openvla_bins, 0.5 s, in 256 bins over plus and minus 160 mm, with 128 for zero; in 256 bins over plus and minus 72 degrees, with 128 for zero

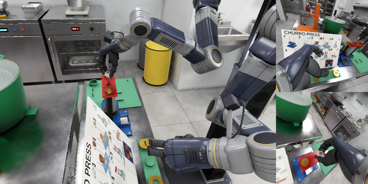R -116 -77 693, -12 85 52, -77 -41 49, 17, tips 15 31 124, 24 63 125, 6 63 125, -10 43 56, -22 42 50. L 76 135 486, -23 11 97, 96 -13 24, 59, tips 15 -9 124, 23 -84 125, 6 -84 125, -10 -41 66, -21 -39 60. Base. Camera 643, 4 -81 -59

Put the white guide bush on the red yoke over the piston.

127 148 144 128 128 128 6 128 128 128 128 128 128 128 128 128 128 128 128 128 128 128 128 128 128 128 128 128 157 128 128 128 128 128 128 128 128 128 128 128 128 128 128 128 128 128 128
